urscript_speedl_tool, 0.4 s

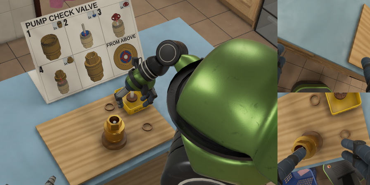R 23 963 899, -16 98 14, 94 11 33, 60, tips 0 -39 146, 12 37 146, -12 38 146. L -239 1027 581, -20 81 56, 59 -35 72, 126, tips 0 75 145, 12 -74 147, -12 -74 147. Camera 1128, 3 71 70, 100 -4 0

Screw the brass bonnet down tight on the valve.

speedl(in_tool([0.015, 0.070, -0.011, 0.07, 0.13, 0.00]), a=5) # right
rq_move(133) # right
set_thumb([0.000, 0.000, 0.000]) # right
set_index([0.000, 0.000, 0.000]) # right
set_middle([0.000, 0.000, 0.000]) # right
speedl(in_tool([0.000, 0.001, 0.000, 0.00, 0.00, 0.00]), a=5) # left
rq_move(0) # left
set_thumb([0.000, 0.000, 0.000]) # left
set_index([0.000, 0.000, 0.000]) # left
set_middle([0.000, 0.000, 0.000]) # left
